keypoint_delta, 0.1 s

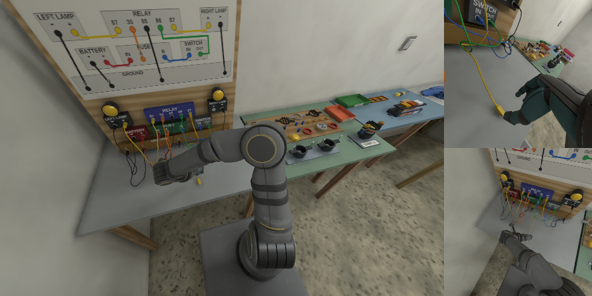R -117 574 358, -12 97 20, 83 -1 56, 23, tips 12 14 104, 12 64 105, 6 36 62. Base. Head -15 48. Camera 669, 0 74 67, 100 0 0

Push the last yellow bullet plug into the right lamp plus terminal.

R503543503510501489501502486t500501500i500501500m500500500 B500500500 E500500
